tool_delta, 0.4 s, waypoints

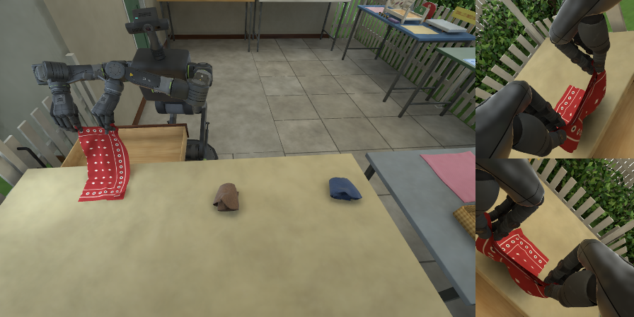R -634 577 709, 3 99 -10, 30 -10 -95, 0, tips 14 40 126, 22 50 126, 4 52 126, -13 47 122, -28 49 109. L -518 577 721, -4 99 -10, 42 11 90, 0, tips 15 -35 125, 21 -48 125, 4 -48 126, -12 -47 121, -28 -90 109. Base. Camera 902, 1 72 69, 100 -2 0

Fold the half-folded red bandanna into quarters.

R496531516499500500500t501510497i499494498m500499499r500501500l500500500 L480475515501500500500t501491498i500504498m500504498r500500500l500500500 B500500500
